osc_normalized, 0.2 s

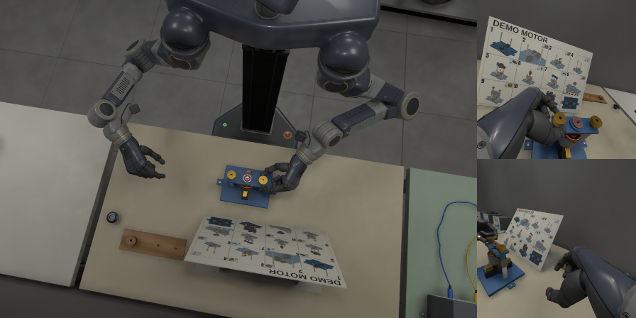R 396 -258 1011, 6 63 -78, 89 32 33, 23, tips 15 21 124, 15 73 126, 6 43 74, -10 41 66, -21 39 59. L 378 67 1007, 15 -81 -57, -98 -19 0, 12, tips 15 -27 124, 15 -65 125, 6 -44 74, -10 -40 66, -21 -39 60. Base. Camera 603 33 2010, -27 -6 -96, -18 98 -1

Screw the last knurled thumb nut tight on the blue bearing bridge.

[0.000, 0.000, 0.000, 0.000, 0.000, 0.000, 0.52, 0.000, 0.000, 0.000, 0.000, 0.000, 0.000, 0.000, 0.000, 0.000, 0.000, 0.000, 0.000, 0.000, 0.000, 0.000, 0.000, 0.000, 0.000, 0.000, 0.000, 0.000, 1.00, 0.016, -0.156, -0.074, 0.027, 0.145, -0.074, 0.000, 0.000, -0.010, 0.000, 0.000, -0.010, -0.001, 0.000, -0.007, 0.000, 0.000, 0.000]
